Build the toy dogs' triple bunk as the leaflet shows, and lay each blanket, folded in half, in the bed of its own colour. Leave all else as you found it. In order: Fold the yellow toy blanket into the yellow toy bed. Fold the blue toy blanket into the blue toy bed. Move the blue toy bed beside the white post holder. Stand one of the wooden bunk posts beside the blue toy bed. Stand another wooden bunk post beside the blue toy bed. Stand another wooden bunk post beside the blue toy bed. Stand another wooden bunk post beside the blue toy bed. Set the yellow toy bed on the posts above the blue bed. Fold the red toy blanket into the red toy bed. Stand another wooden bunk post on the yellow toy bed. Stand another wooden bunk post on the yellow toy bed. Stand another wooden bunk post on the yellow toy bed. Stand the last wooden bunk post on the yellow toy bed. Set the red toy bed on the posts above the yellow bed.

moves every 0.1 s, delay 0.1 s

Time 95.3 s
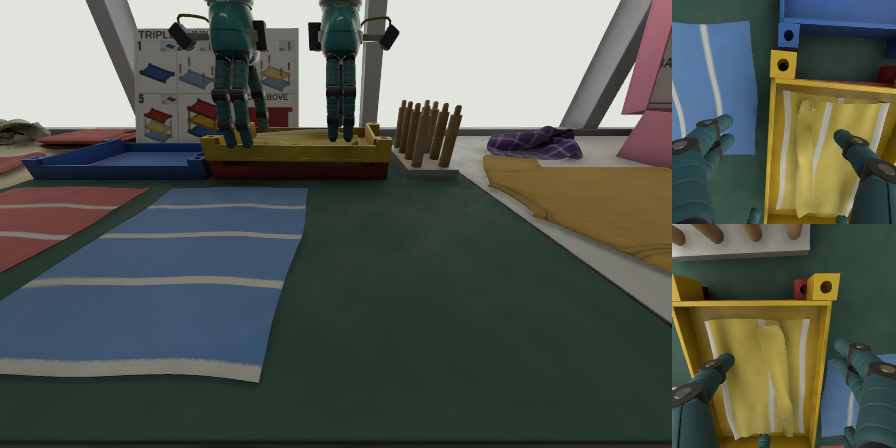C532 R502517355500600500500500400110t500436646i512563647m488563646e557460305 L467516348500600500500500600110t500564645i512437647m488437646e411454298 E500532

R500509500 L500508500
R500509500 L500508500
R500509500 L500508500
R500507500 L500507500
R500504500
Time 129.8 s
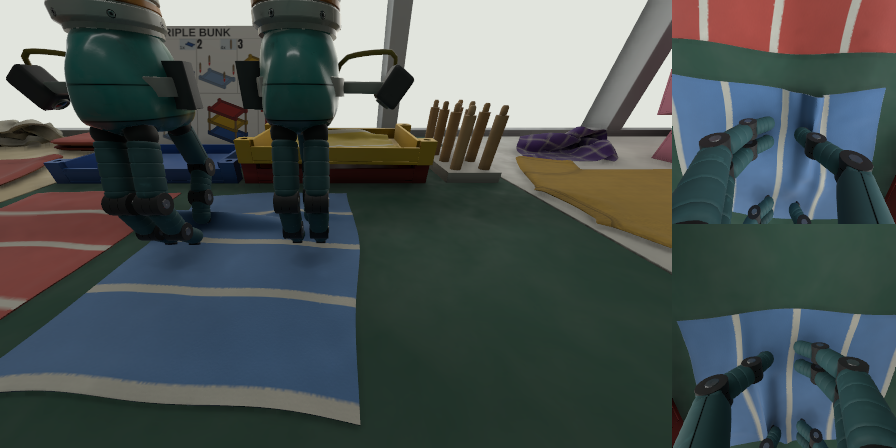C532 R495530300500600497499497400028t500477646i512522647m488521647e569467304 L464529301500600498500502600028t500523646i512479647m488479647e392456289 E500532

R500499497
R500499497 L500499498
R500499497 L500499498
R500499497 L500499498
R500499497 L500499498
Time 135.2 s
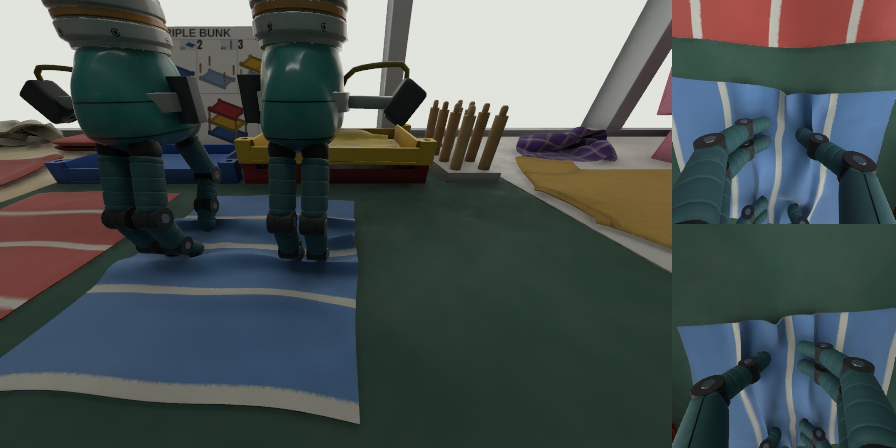C532 R498534296500600497489497401028t500477645i512522646m488522647e572471304 L467534299500600498505502600026t500522645i512478646m488478647e395460289 E500532

Lt500508502
R500499501 L500499501
R500496501501500500500 L500496501501500500500
R500494501502500500500m500500499 L500494500t500505502m500499500
R500493500502500500500t500502500m500499500 L500493499t500497499m500501499
R500495499t500504499 Lt500495499
Lt500494499
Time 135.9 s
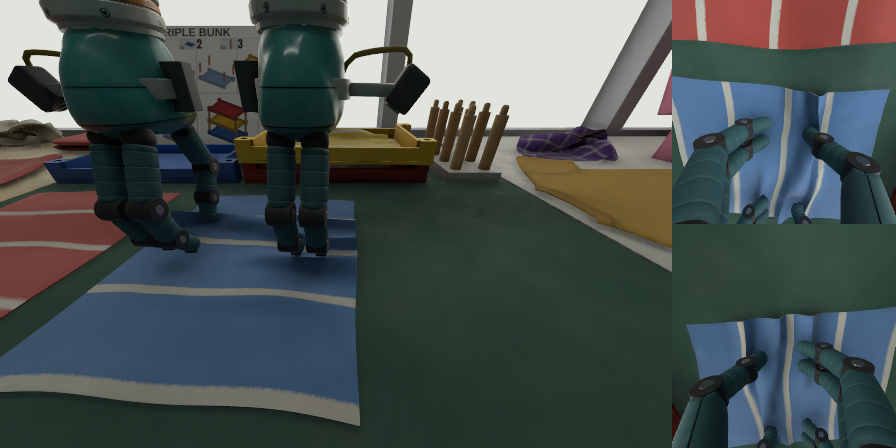C532 R496530296500600500489500401032t500473647i512522646m488522646e570467304 L465529300500600499506501600034t500529647i512478646m488477647e392456289 E500532

L500500500m500501500
hold
Rt500498500i500503501m500503500 Lt500502499i500497500m500498500
Rt500490500i500511501m500511500 Lt500511499i500489500m500489500
R500500499t500490500i500511500 L500499499t500511500
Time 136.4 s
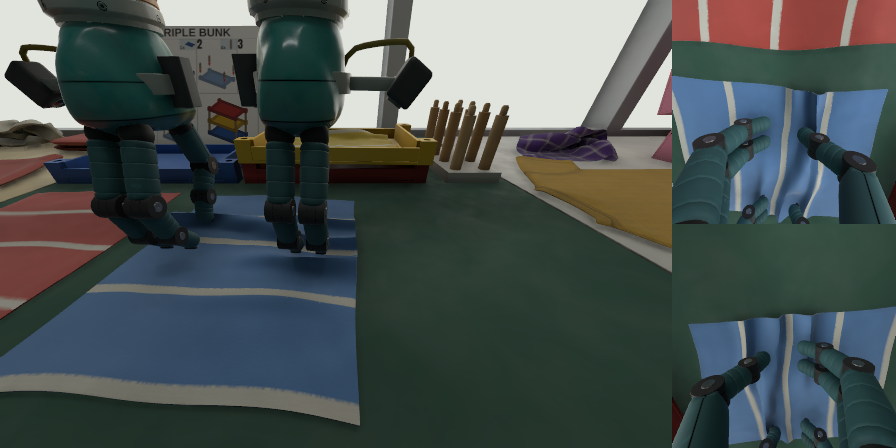C532 R496530296500600500489500401031t500475646i512523647m488523647e570467304 L465529300500600499506501600030t500524645i512476646m488477646e392456289 E500532

R500499498
R500499498 L500499499
R500499498 L500499498
R500499498 L500499498
R500499498 L500499498
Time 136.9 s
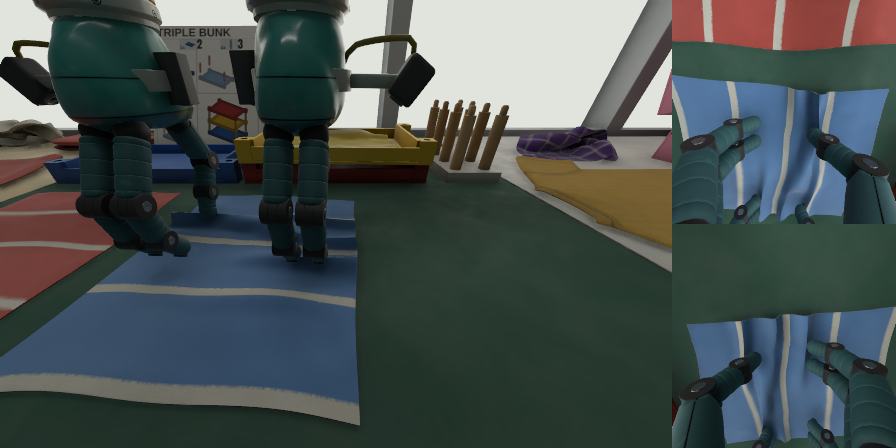C532 R496529295500600500489500401049t500466646i512533647m488533647e570467304 L465528299500600499506501600050t500534646i512467646m488467646e392456289 E500532

R500499498 L500499498
R500499498
L500499499
R500500499
hold
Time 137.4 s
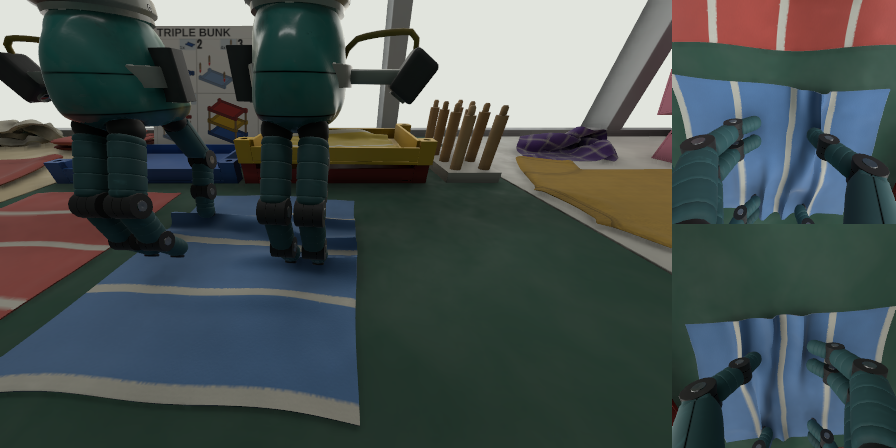C532 R496529294500600500489500401049t500466646i512533647m488533647e570466304 L465528298500600499505501600050t500534646i512467646m488467646e392455289 E500532

hold
R501496505t500503500i500498500m500497500 L499496504501500500500t500497500i500502500m500502500
R502491511t500504499m500497499 L498492509t500496499
R503490515t500512497i500491498m500491498 L498491512t500487497i500510498m500510498
R504493516t500503500i500498500m500498500 L498493514500499500500t500497500i500502500m500502500
R504496517t500509498i500493499m500493499 L498496516500498500500t500489498i500509499m500509499
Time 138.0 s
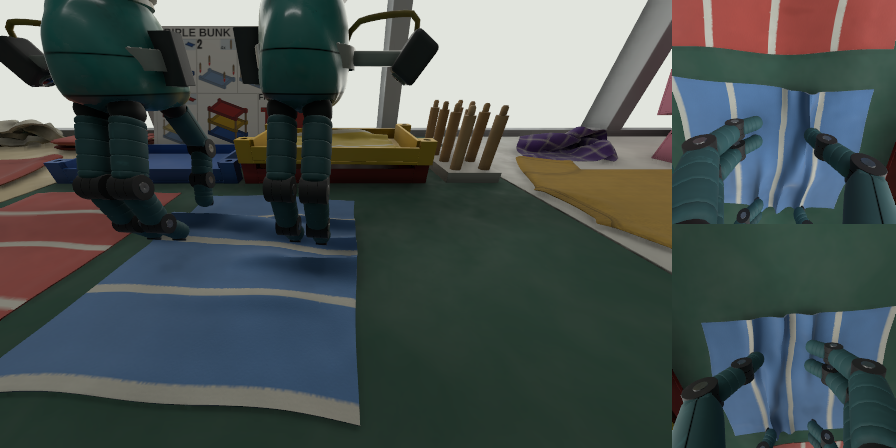C532 R497526298500600500489500401041t500471645i512530646m488529646e571464304 L464525301500600500506500600042t500529645i512470646m488470646e391454288 E500532

R503498518501501500500t500495501i500501501m500502501 L498499518t500505501i500498501m500498501
R503500518501502500500 L498500519500499500500t500505501
R504500518 L498500519
R504500518500501500500 L498500519501499500500
R504500517500501500500 L498500519501498500500
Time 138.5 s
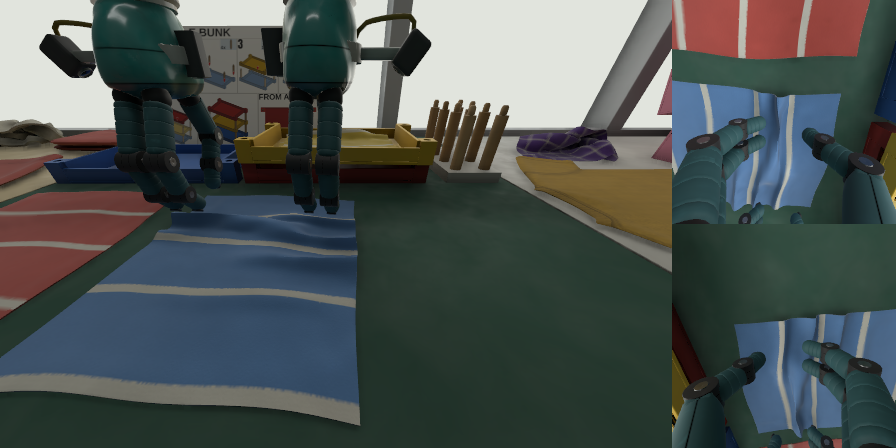C532 R499525308500600500487500401040t500470645i512528646m488528647e573464304 L463524311500600500503500600040t500529645i512472646m488472646e392454289 E500532

R504500516500501500500 L497500519
R503500514500501500500 L498501516e504499503
R502501508 L499501509e503498502
hold
R500500500 L500499501
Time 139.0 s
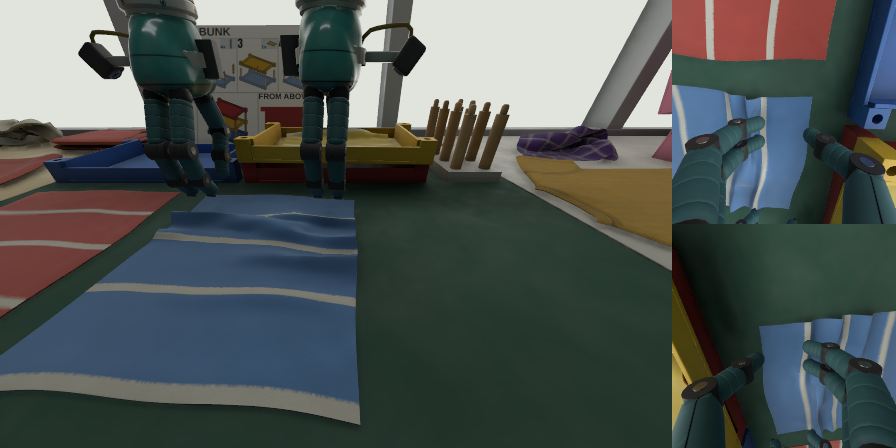C532 R500524316500600500486500401042t500470645i512528647m488528647e574464304 L462524320500600500501500600041t500530645i512471646m488471646e394454290 E500532

L500500500
hold
R500502499 L500503500
R500505499 L500505500
R499507499 L500507499
R499508499 L500507499
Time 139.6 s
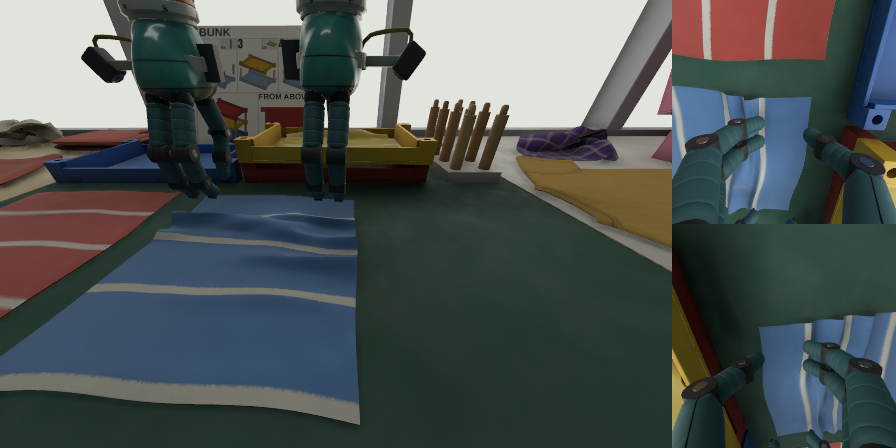C532 R500526315500600500486500401042t500470645i512528647m488528647e574464304 L462525320500600501501499600041t500530645i512471646m488471646e394455290 E500532

R500508498 L500508499
R500508498 L500508500
R500508499 L500508500
R500508499 L500507499
R500507498 L500507499
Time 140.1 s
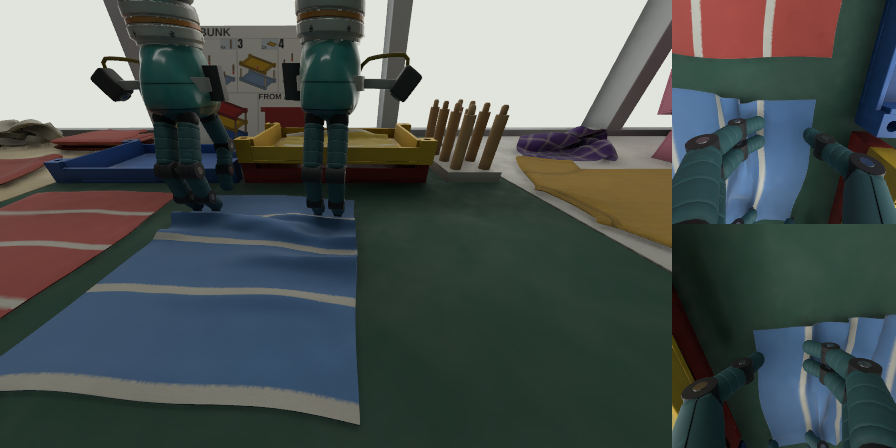C532 R500530315500600500486500401042t500470645i512528647m488528647e574467304 L462529320500600501501499600041t500530645i512471646m488471646e394457291 E500532

R499506498 L500506500
L500504500
R500501500
Ri500501500m500501500
hold
Rt500503500i500497500m500496500 Lt500496500i500503500m500504500
Rt500504500i500496500 Lt500495500i500504500
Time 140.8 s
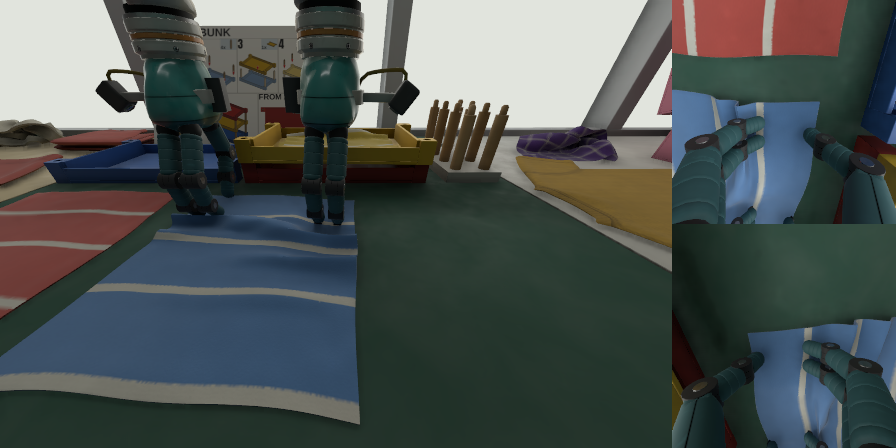C532 R500532314500600500486500401041t500470645i512528646m488528646e574468304 L462531319500600501501499600041t500530645i512471646m488471646e394458291 E500532

Rm500495500 Lm500504500
Rt500504500i500496500m500495500 Lt500495500i500504500m500505500
Rt500504500i500496500m500495500 Lt500495500i500504500
Rt500504500i500496500m500495500 Lt500495500i500504500m500505500
Rt500504501i500496501m500494500 Lt500495500i500505500m500505500
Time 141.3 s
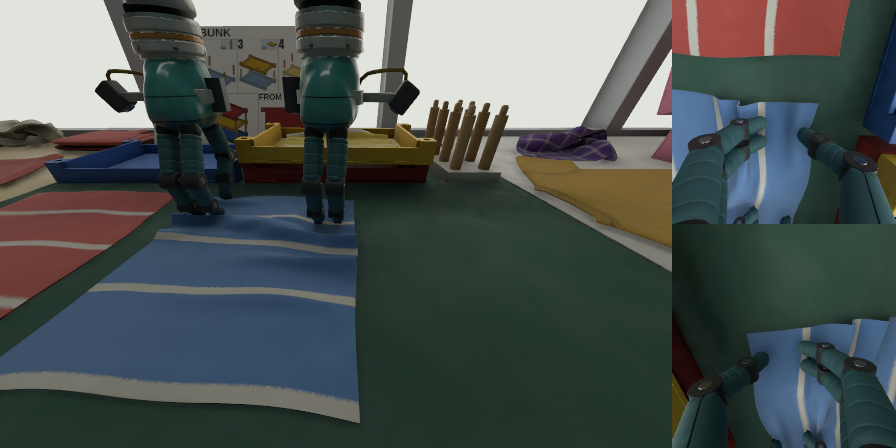C532 R502534314500600500486500401031t500476645i512522646m488526647e576470304 L464534319500600500501500600032t500523645i512474646m488473647e396460290 E500532

Rt500504501i500496501 Lt500495500
Rt500505500i500496500m500499499 Lt500495500i500505500m500501500
Rt500506500i500494500 Lt500495500i500505500
Rt500506500i500494500 Lt500495500i500505500
Rt500506499i500498499 Lt500495500i500506500
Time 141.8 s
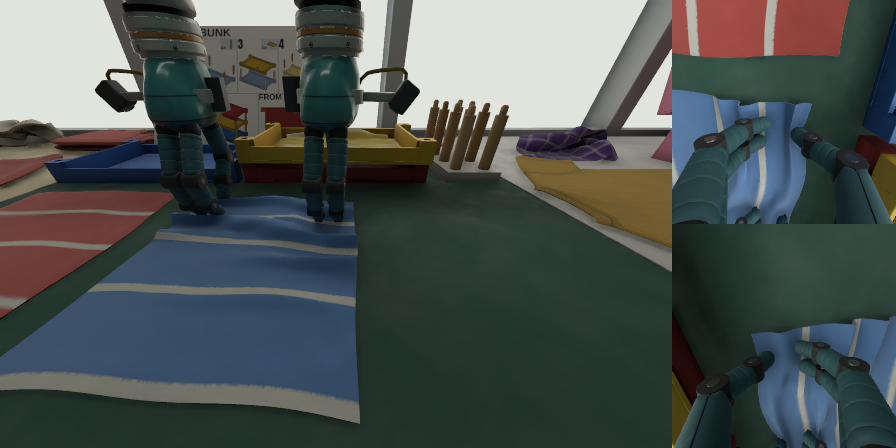C532 R502534314500600500486500401022t500482646i512519647m488524646e576470304 L464533319500600500501500600023t500516646i512478647m488473647e396460290 E500532

Rt500506499i500499499 Lt500495500i500501500
Rt500506500 Lt500495500
Lt500495500
Rt500504500 Lt500495500
Rt500506500 Lt500495500
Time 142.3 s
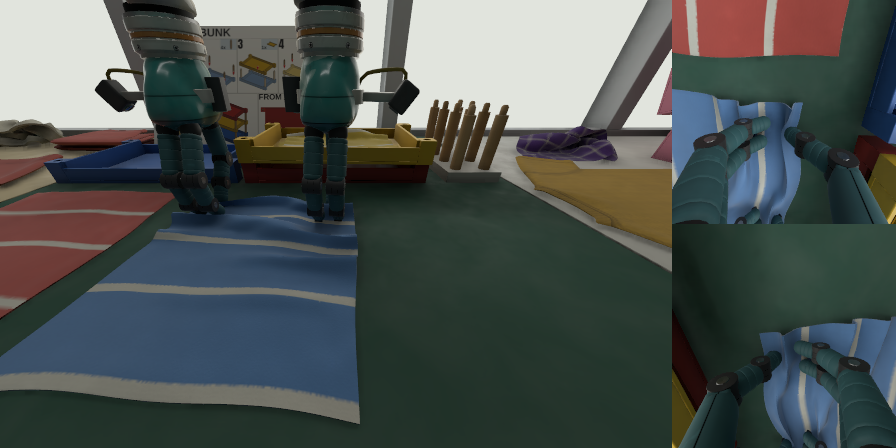C532 R500532314500600500486500401015t500489646i512519647m488524646e574468304 L462531319500600500501500600016t500508646i512477647m488474647e394458291 E500532

Lt500495500
Rt500502499i500499500 Lt500498499
Rt500505497i500495499m500496500 Lt500496498i500505499m500505499
Rt500508496i500493498m500494499 Lt500493496i500508498m500508498
R500501500m500494499 Li500508498
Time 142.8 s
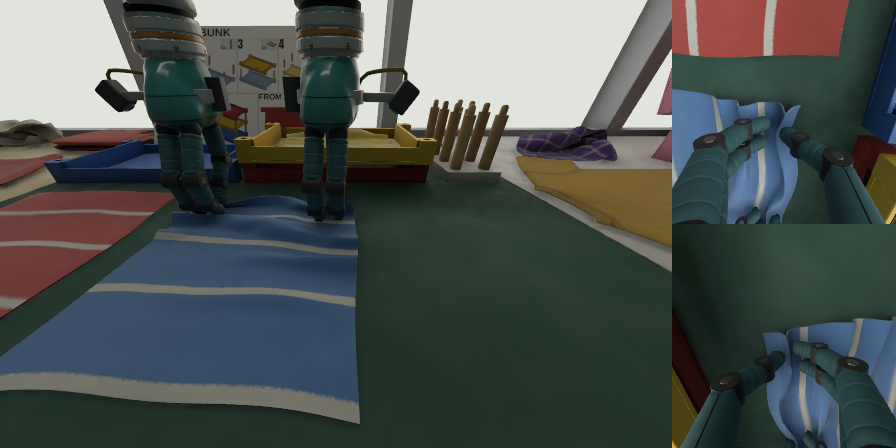C532 R500532314500600500486500401008t500494645i512517646m488523646e574468304 L462531319500600500501500600009t500503645i512477647m488476647e394458291 E500532

Li500508498
Rt500503499i500497499m500497499
hold
Lt500498500m500502500
Ri500496499
Li500502500
Lt500498499i500503500m500502500
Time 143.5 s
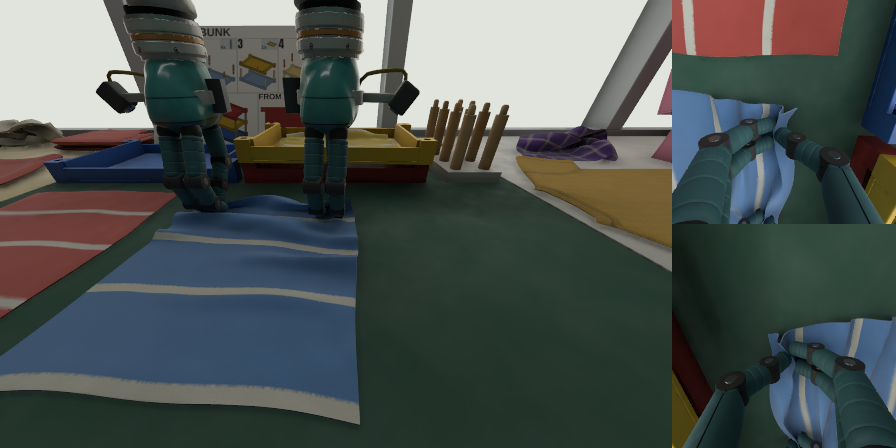C532 R500532314500600500486500401000t500499643i512513645m488517645e574468304 L462532319500600501501499600000t500498643i512484645m488481645e394458291 E500532

hold
Lt500497499m500502500
Rm500498500 Li500503499
Lm500502499
Li500504499m500503499
Rt500502499
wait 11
R500494501500499499500 L499495501
R500487502500498499500 L499488501
R500483503500498500500 L500483502t500497499
R500483503500498500500 L500483502
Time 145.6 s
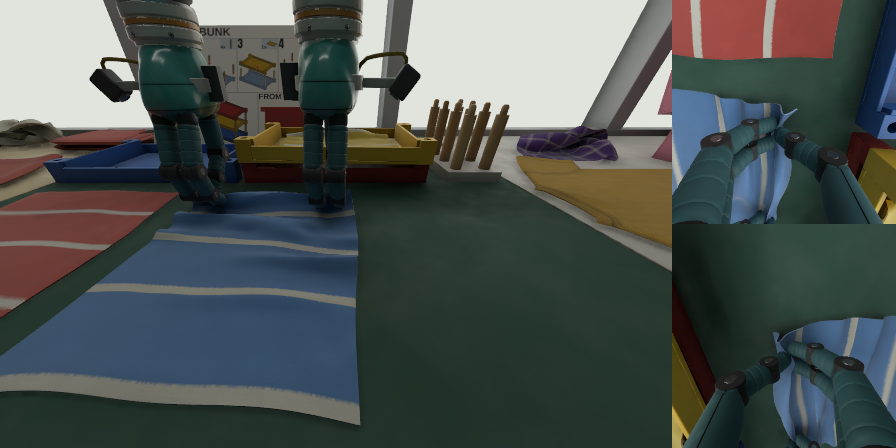C532 R500529315501600500487500401000t500499643i512512645m488516645e574466304 L462528320500600501501499600000t500497643i512485646m488483645e394457291 E500532

R500482504501497500500t500503499 L499482502501499500500
R500481504502497500500 L499481501502499500500i500504499m500502500
R500480503502498500500 L499479501502500500500
R500479504502498500500i500496499 L499479502e499486497
R500479504502498500500 L499480502502500500500t500496499
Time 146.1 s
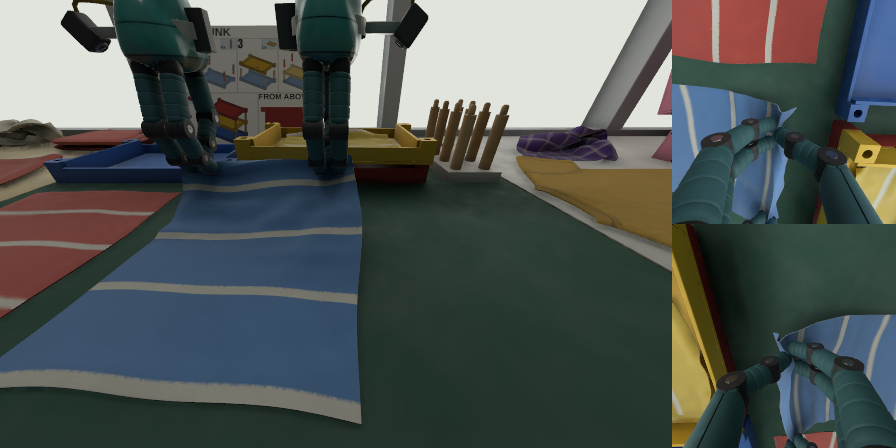C532 R500518317500600503492503400000t500500643i512513645m488516645e574461304 L462517321500600503501497600000t500497643i512485646m488483645e393452289 E500532

R500480504502498500500 L499480502
R501481504502497500500 L499480501502500501500
R501480505502497500500m500498500 L500481501t500497498i500505498m500503499
R500481505501498500500 L500482501502500500500
R500483504501498499500 L499483502
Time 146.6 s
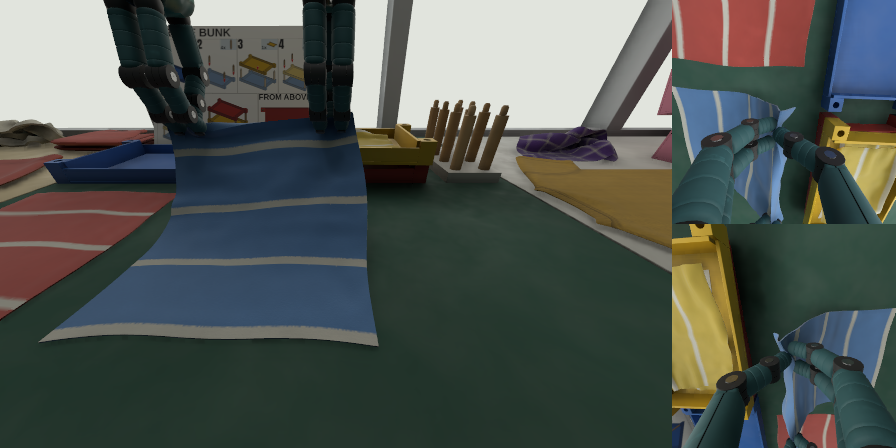C532 R500507319500600507497507400000t500500643i512512646m488516645e574454303 L462507321500600507501493600000t500497644i512484646m488483646e393446288 E500532

R500484504502498499500 L499484501501500500500
R500486504502499500500 L499486501501500500500
R501492502 L500492501
L500498500
hold
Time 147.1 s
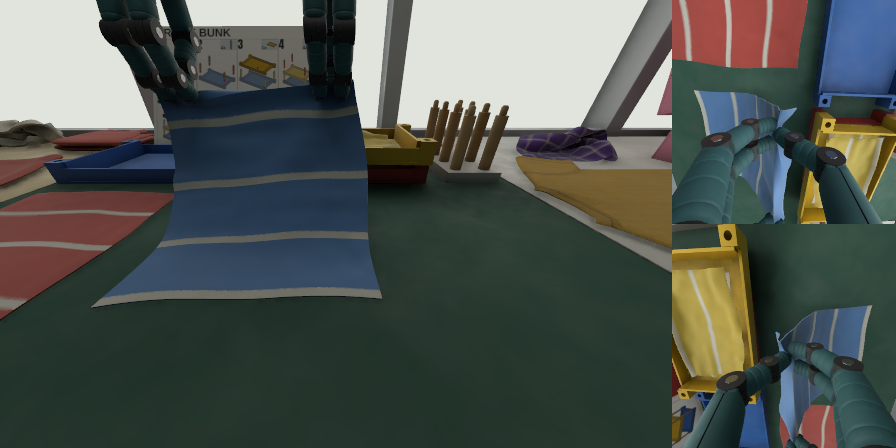C532 R500500321500600509499509400000t500499643i512512646m488516646e573450303 L461500322500600509501491600000t500497643i512485646m488483645e392443287 E500532

R500500500
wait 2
R501506498e503498499 L501505498
R502512496e503503500 L502510495
R503514495e505507500 L502513493
R503514494 L502513492
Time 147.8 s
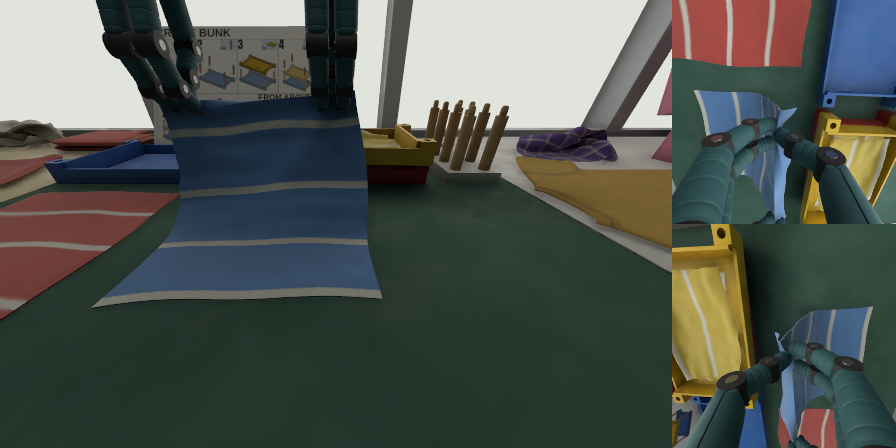C532 R501504320500600509499509400000t500499643i512512646m488516646e574450303 L462503320500600509501491600000t500497643i512485646m488483645e392444287 E500532

R502512492 L502511491
R502514490499499500500 L502512489
R502511489 L502511487499500500500
R502510486499500500500 L501510485
R501510484 L501510484499500500500
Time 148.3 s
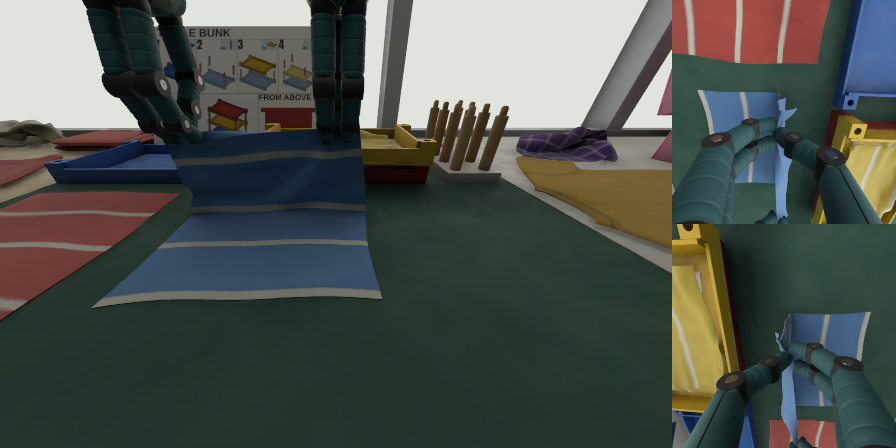C532 R502511315500600508500508400000t500499643i512512646m488516646e576454303 L463509314500600508501492600000t500497643i512485646m488483645e392446287 E500532

R501510484498500500500 L501510482498500500500
R501510484 L501510482
R501511485498500500500 L501511484499500500500
R501512486 L500512485498500500500
R501513486498500500500 L500513485e500502500
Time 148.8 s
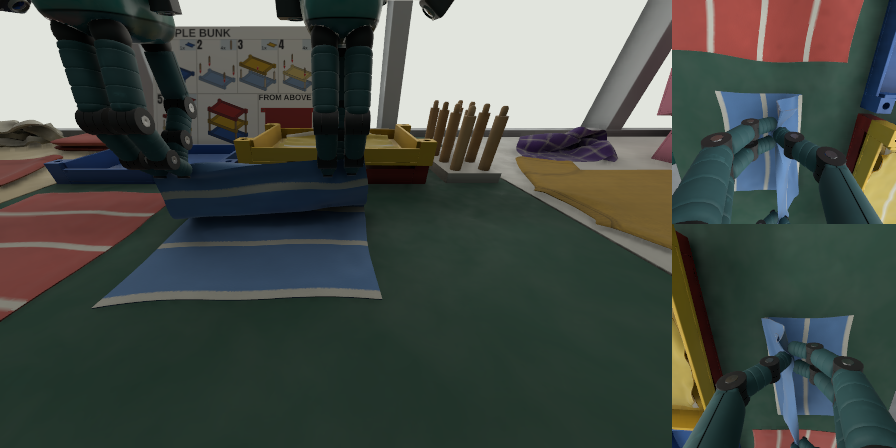C532 R503517306500600505499505400000t500499643i512512646m488516646e577458303 L463515305500600506501494600000t500497643i512485646m488483645e390449286 E500532

R500513487 L500513486498500500500
R500513488499500500500 L500513487
R500513489498500500500 L500514488498500500500
R501513490 L501513489
R501512491499500500500 L501513489499500500500
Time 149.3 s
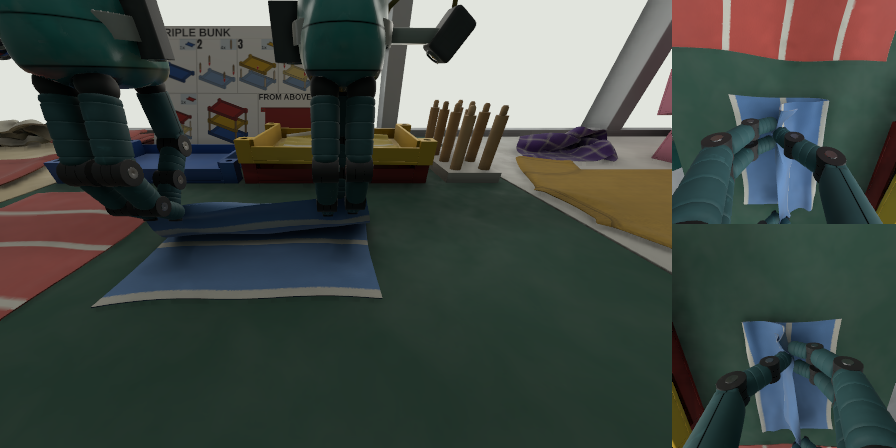C532 R503524299500600502499502400000t500499643i512512646m488516646e577462303 L463522298500600503501497600000t500497643i512485646m488483645e390451287 E500532

R500512491498500500500 L500513490499500500500
R500512492 L500513491498500500500
R500511493 L500511493
R500506496 L500506496
hold
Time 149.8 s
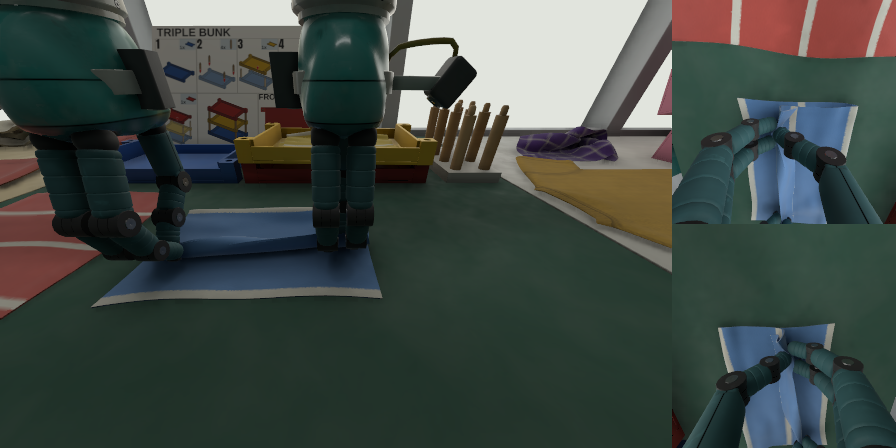C532 R503530295500600501499501400000t500499643i512512646m488516646e577467303 L464529293500600501501499600000t500497643i512485646m488483645e390456287 E500532

hold
R500500500
Ri500496499 Li500505499
Rt500496501i500500499m500501500 Lt500505500i500501499m500499500
R500500499t500484502i500507500m500505500 Lt500519502i500495500m500495501
Rt500476502i500512501m500508501 L500500499t500526502i500491501m500492501
Rt500479501i500512501m500508501 Lt500523502i500490501
L500500500
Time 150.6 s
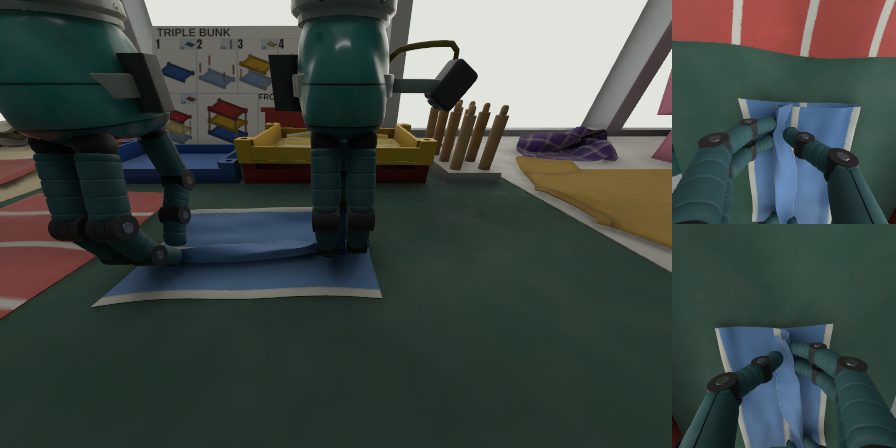C532 R503530294500600501499501400015t500486645i512517646m488520646e577467303 L463529293500600501501499600015t500512645i512481646m488480646e390456287 E500532

Rt500495500 Lt500506500i500497500m500498500
hold
Lm500499500
R500499500
R500499499 L500499499
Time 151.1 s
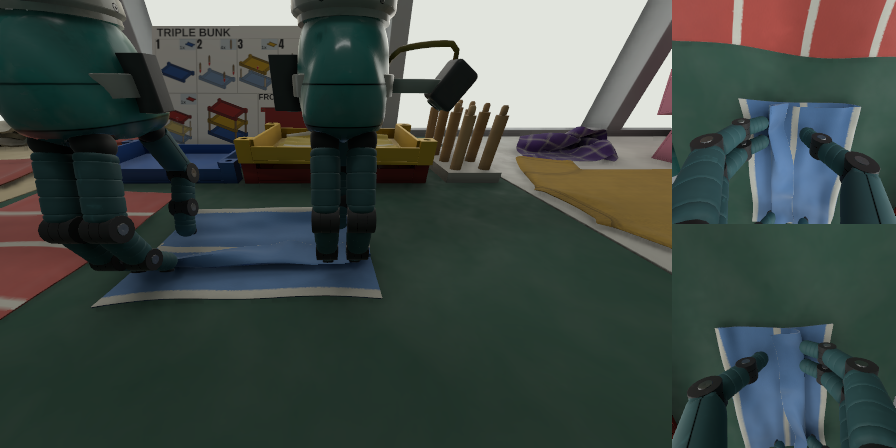C532 R503530294500600501499501400034t500474645i512525646m488525646e577467303 L463529293500600501501499600033t500526646i512475647m488475646e390456287 E500532

hold
R500499499 L500499499
L500499499
R500499499 L500499499
hold
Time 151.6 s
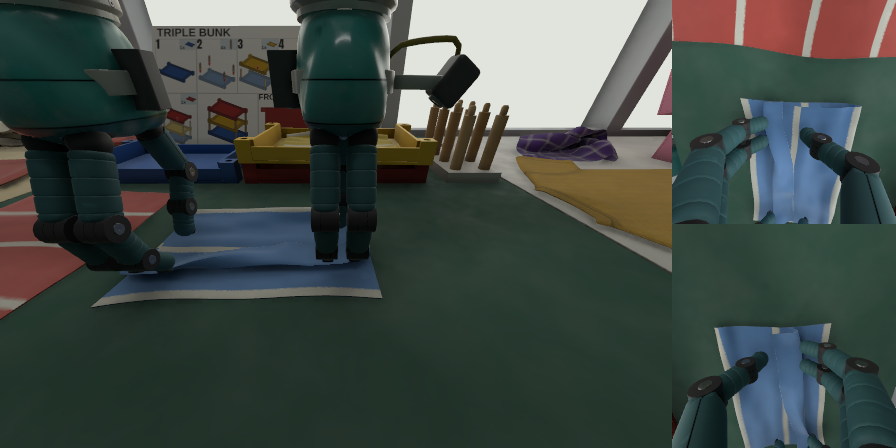C532 R503529294500600501499501400034t500474645i512525646m488525646e576467303 L463529292500600501501499600034t500526646i512475647m488475646e390456287 E500532

L500500499
R500500499
hold
R500500500
hold
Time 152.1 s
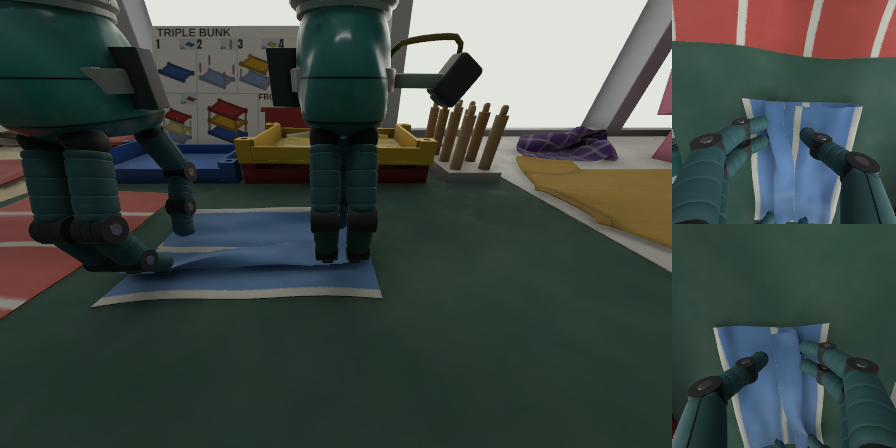C532 R503529293500600501499501400034t500474645i512525646m488525646e576467303 L463529292500600501501499600034t500526646i512475647m488475646e390456287 E500532

R500498500 L500498500
R500490501 L500491501
R499483502 L501484502
R499485503e499488500 L502485504
R498490506e499491500 L502490507
R497495512499500500500e499496501 L504495513
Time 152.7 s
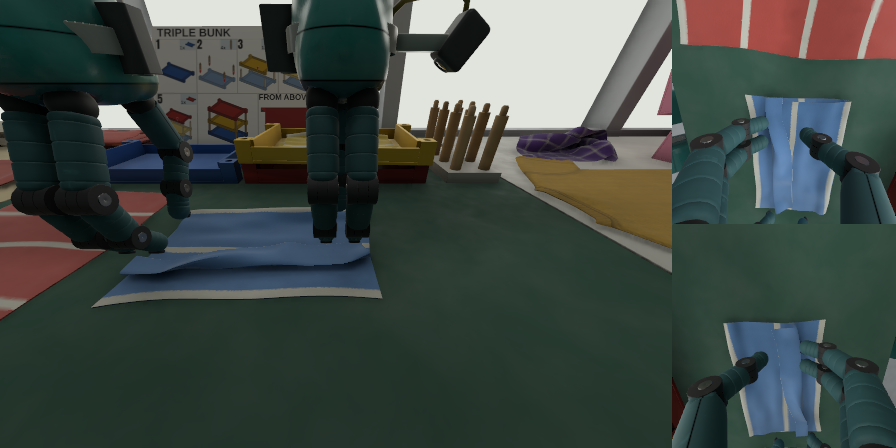C532 R502524294500600501499501400034t500474645i512525646m488525646e576463303 L464523293500600501501499600034t500526646i512475647m488475646e390453287 E500532

R496499517e498499501 L505499519
R496500522 L505500524
R496499524 L505499527
R496501521 L505502525e509500507
R497502519 L504503522
